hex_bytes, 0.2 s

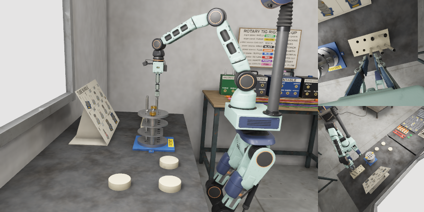R 0 301 1619, 0 100 0, 2 0 100, 22. Base. Camera 1360, 1 23 97, 100 -4 0

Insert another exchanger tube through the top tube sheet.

8008028B5800800800D71800800800
